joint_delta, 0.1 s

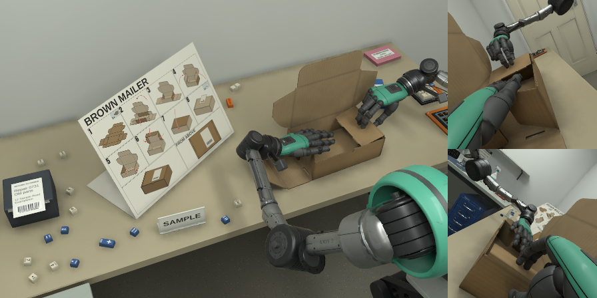R joints 49 40 -40 80 115 -71 -76, 524 -112 73, 1 48 -88, 2 88 48, 38, tips 15 21 124, 24 74 125, 6 75 126, -10 40 64, -21 39 57. L joints 40 25 -25 72 95 -81 -68, 512 93 6, -14 -42 -90, -14 90 -41, 27, tips 53 -104 74, 26 -139 102, 5 -153 102, -18 -145 98, -40 -124 83. Torso joints 231. Base. Camera -314 752 1089, 64 -31 -70, -43 -90 0

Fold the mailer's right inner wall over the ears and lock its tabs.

R527503468507460502536487t501509499i500494500m500494499r500501500l500500500 L501496497489498499497501t498500501i501495494m500500501r500500500l500501501 B500500500
